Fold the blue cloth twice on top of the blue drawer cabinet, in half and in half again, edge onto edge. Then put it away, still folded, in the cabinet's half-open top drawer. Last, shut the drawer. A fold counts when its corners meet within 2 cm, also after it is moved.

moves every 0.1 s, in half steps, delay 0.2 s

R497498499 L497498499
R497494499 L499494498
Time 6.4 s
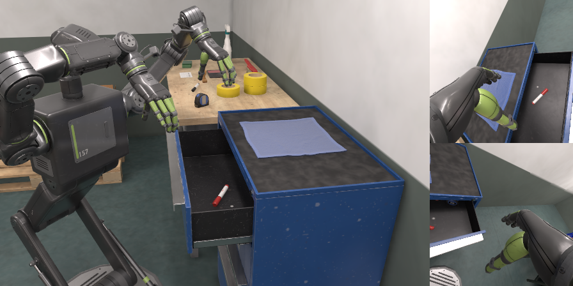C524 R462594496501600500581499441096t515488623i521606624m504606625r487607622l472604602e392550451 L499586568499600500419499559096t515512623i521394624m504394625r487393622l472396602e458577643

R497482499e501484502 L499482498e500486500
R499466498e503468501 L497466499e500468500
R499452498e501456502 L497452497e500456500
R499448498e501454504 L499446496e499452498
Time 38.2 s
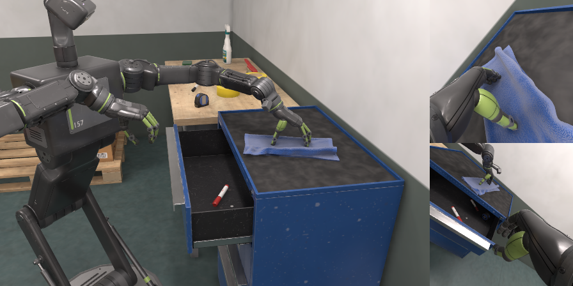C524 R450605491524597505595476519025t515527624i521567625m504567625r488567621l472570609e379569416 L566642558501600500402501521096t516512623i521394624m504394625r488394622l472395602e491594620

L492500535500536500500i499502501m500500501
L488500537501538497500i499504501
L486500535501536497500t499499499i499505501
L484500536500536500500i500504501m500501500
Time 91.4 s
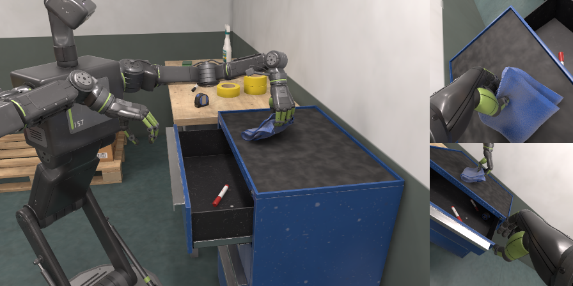C524 R450605491524597505595476519025t515527624i521567625m504567625r488567621l472570609e379569416 L554627569495597524477476594003t518463622i521440623m506449627r487451622l472450609e492595618

Li499509497r500501500
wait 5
L491476504496508500500
L482456509493514498500
L476446511491516499500
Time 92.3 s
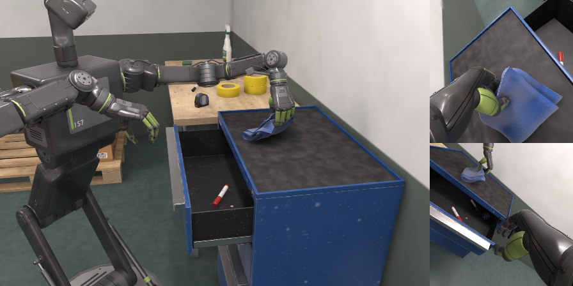C524 R450605491524597505595476519025t515527624i521567625m504567625r488567621l472570609e379569416 L554627570495597524477476594003t518463622i521440623m506449627r487451622l472450609e492595618

L474446510491518499500
L473450508491522499500t500475489
L471452507491524499500
L467452504491526499500
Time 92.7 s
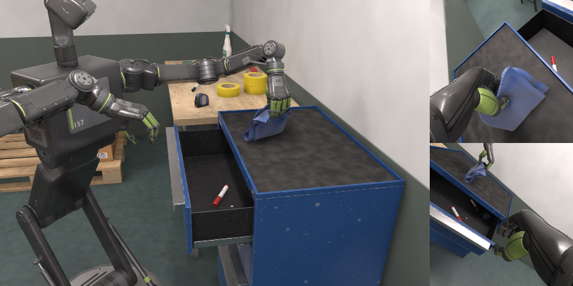C524 R450605491524597505595476519025t515527624i521567625m504567625r488567621l472570609e379569416 L551619571497598519486481597003t519463622i521440623m506449627r487451622l472450609e491592620

L469456503491524499500r500501499l500501500
L479474502494516500500i500510496
L489488500498506501500
hold
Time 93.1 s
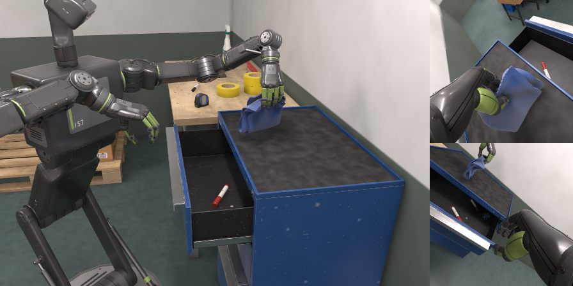C524 R450605491524597505595476519025t515527624i521567625m504567625r488567621l472570609e379569416 L544608572501599511506489599002t519461622i521440623m506448628r487452622l472450609e490590622

L497498499
hold
hold
hold
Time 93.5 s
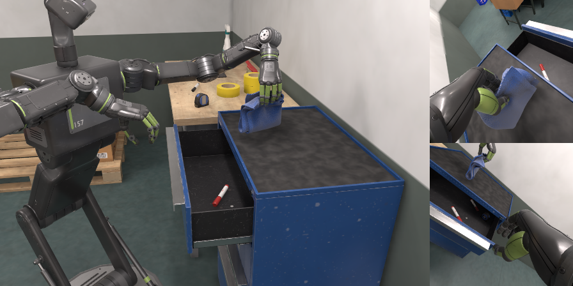C524 R450605491524597505595476519025t515527624i521567625m504567625r488567621l472570609e379569416 L544607572501599510509490599002t520461622i521440623m506448628r487452621l472451609e490590622

hold
hold
hold
hold
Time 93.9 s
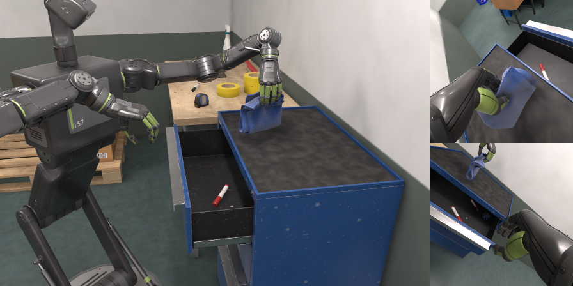C524 R450605491524597505595476519025t515527624i521567625m504567625r488567621l472570609e379569416 L544607572501599510509490599002t520461622i521440623m506448628r487452621l472451609e490590622

hold
hold
hold
hold
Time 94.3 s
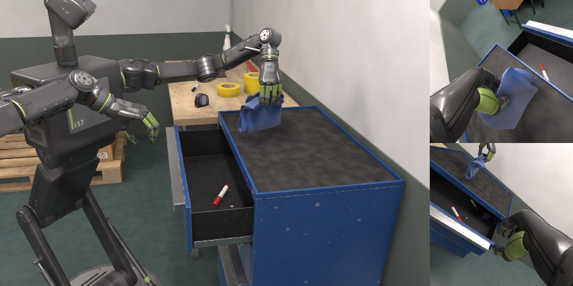C524 R450605491524597505595476519025t515527624i521567625m504567625r488567621l472570609e379569416 L544607572501599510509490599002t520461622i521440623m506448628r487452621l472451609e490590622

hold
hold
hold
hold
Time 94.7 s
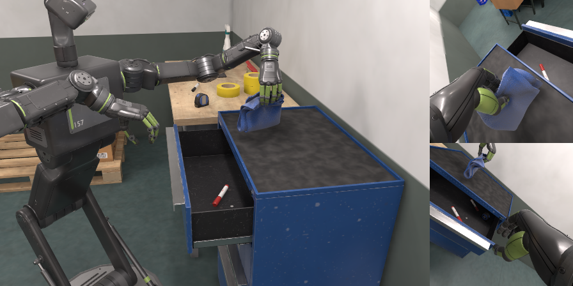C524 R450605491524597505595476519025t515527624i521567625m504567625r488567621l472570609e379569416 L544607572501599510509490599002t520461622i521440623m506448628r487452621l472451609e490590622

hold
hold
hold
hold
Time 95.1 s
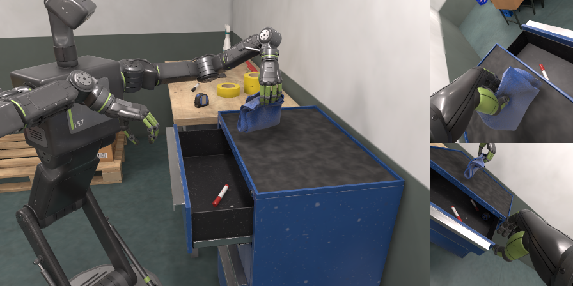C524 R450605491524597505595476519025t515527624i521567625m504567625r488567621l472570609e379569416 L544607572501599510509490599002t520461622i521440623m506448628r487452621l472451609e490590622

hold
hold
hold
hold
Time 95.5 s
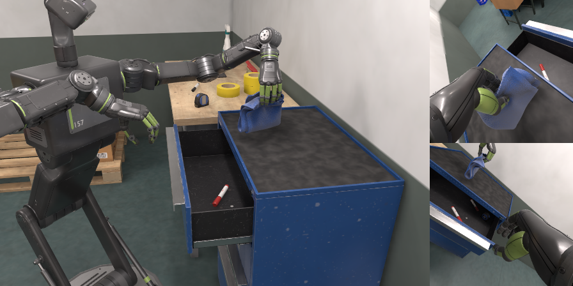C524 R450605491524597505595476519025t515527624i521567625m504567625r488567621l472570609e379569416 L544607572501599510509490599002t520461622i521440623m506448628r487452621l472451609e490590622

hold
hold
hold
hold
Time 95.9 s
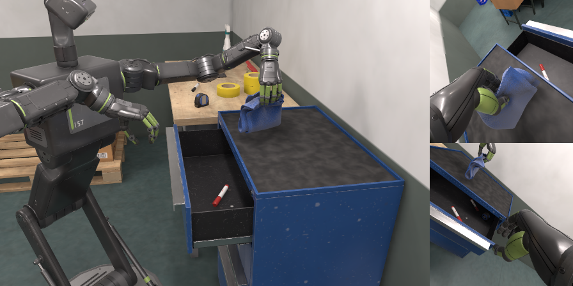C524 R450605491524597505595476519025t515527624i521567625m504567625r488567621l472570609e379569416 L544607572501599510509490599002t520461622i521440623m506448628r487452621l472451609e490590622

hold
L463498516497502499500
L431500533497504499500
L416500545497504499500
